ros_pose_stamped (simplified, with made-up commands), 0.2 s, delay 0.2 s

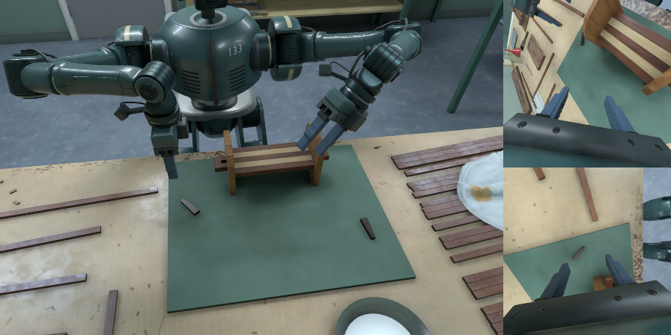R 418 -116 138, 1 1 -100, -100 3 -1, 66. L 485 181 208, 19 -62 -76, -38 67 -64, 66. Base. Camera 1035 -25 735, -69 10 -72, 14 99 0
right_pose: {position: {x: 0.4182, y: -0.1156, z: 0.1384}, orientation: {x: -0.698, y: 0.716, z: 0.001, w: 0.006}}
right_gripper: {position: 0.0660}
left_pose: {position: {x: 0.4847, y: 0.1813, z: 0.2080}, orientation: {x: -0.216, y: 0.914, z: -0.343, w: 0.023}}
left_gripper: {position: 0.0658}
base: {forward: 0.0000, left: 0.0000, turn_left: 0.000}

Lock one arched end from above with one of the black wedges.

right_pose: {position: {x: 0.4390, y: -0.1051, z: 0.0709}, orientation: {x: -0.394, y: 0.919, z: 0.002, w: 0.001}}
left_pose: {position: {x: 0.4852, y: 0.1812, z: 0.2073}, orientation: {x: -0.217, y: 0.912, z: -0.347, w: 0.024}}
